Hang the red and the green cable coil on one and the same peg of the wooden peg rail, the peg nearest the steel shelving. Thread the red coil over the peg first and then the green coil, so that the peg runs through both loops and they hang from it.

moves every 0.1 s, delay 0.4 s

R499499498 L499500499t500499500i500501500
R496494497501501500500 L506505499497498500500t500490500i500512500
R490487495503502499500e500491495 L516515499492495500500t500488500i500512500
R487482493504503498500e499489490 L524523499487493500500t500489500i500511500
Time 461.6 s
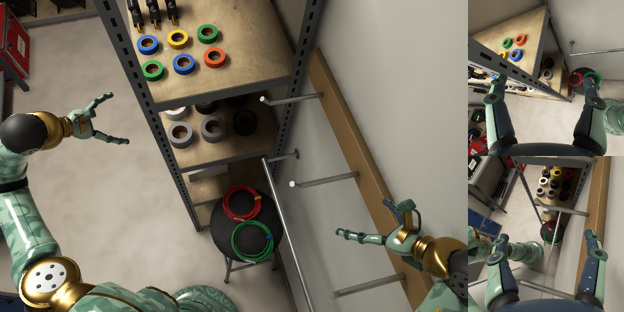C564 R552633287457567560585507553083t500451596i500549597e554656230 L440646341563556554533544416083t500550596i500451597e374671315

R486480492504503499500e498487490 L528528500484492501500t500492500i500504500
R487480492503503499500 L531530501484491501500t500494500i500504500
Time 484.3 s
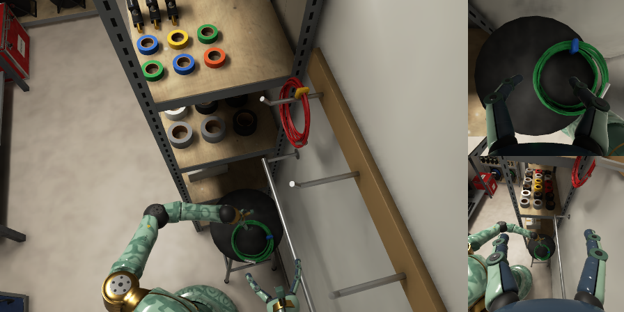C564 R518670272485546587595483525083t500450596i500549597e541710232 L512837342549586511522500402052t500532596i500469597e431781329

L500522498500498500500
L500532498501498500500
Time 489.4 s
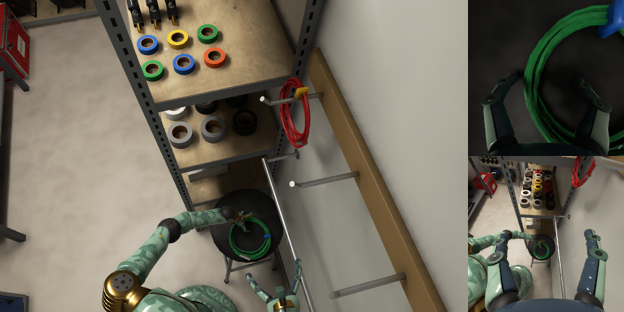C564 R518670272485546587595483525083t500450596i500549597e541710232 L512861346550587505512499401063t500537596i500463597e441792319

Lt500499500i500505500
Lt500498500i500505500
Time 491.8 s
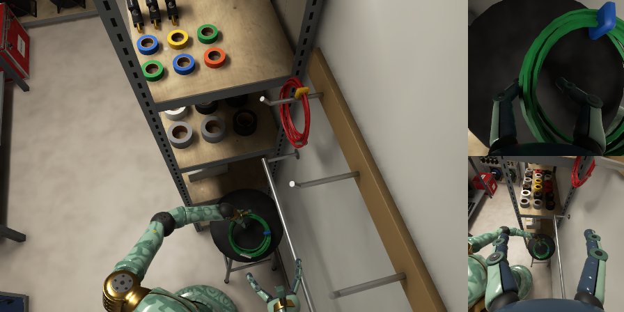C564 R519670272485546587595483525083t500450596i500549597e541710232 L511851347553585505513498401020t500516594i500486592e435788324

L485447506497495486500
L486447506497495486500
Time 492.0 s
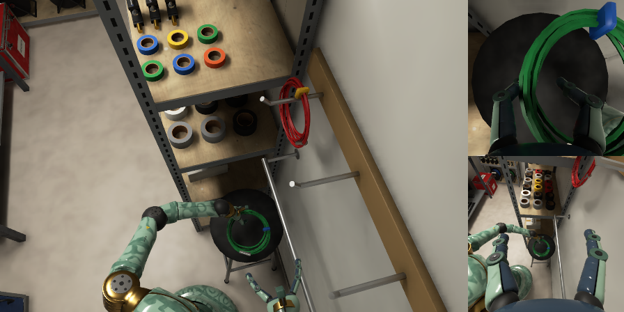C564 R518670272485546587595483525083t500450596i500549597e541710232 L509840348558582506516496401020t500516594i500486592e429784327

L488447506497495487500
L489447506497495488500e479483501
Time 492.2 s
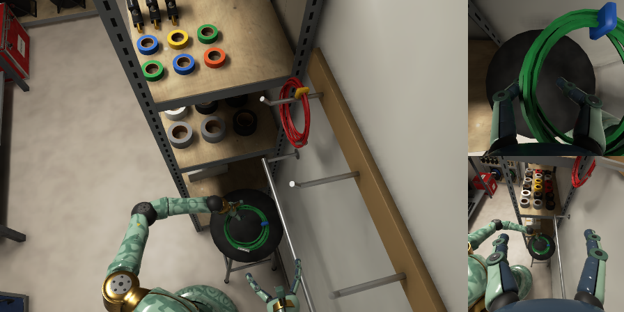C564 R518670272485546587595483525083t500450596i500549597e541710232 L506829349565576507519492402020t500516594i500486592e421780330

L490447506497495488500e481483500
L491447506498495488500e484485499
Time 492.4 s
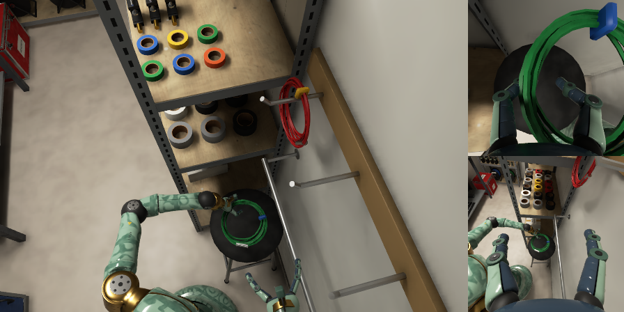C564 R518670272485546587595483525083t500450596i500549597e541710232 L503818351572569508522489403020t500516594i500486592e413777331

L492447506498495488500e487486499
L493446505498494489500
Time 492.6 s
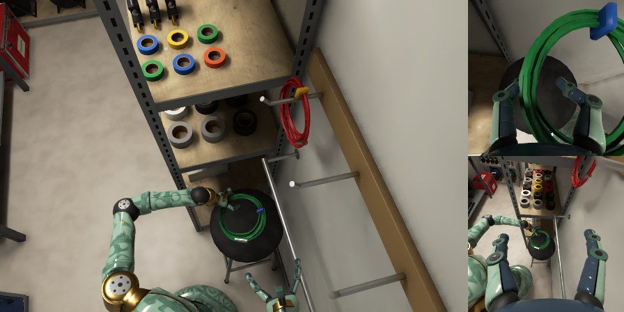C564 R518670272485546587595483525083t500450596i500549597e541710232 L500807352578562510524485404020t500516594i500486592e407774331

L493446505498494490500
L494446505498495489500
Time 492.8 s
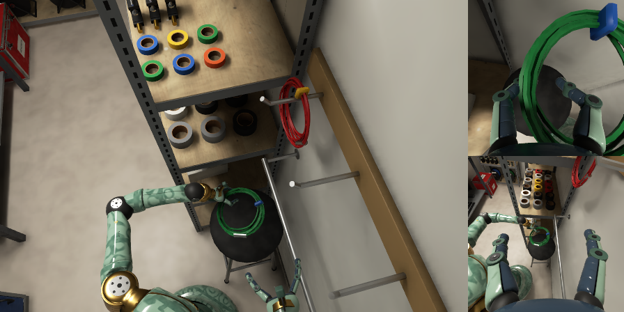C564 R518670272485546587595483525083t500450596i500549597e541710232 L498795354583555512526481405020t500516594i500486592e403770331

L494447506498495489500
L495446505498495489500
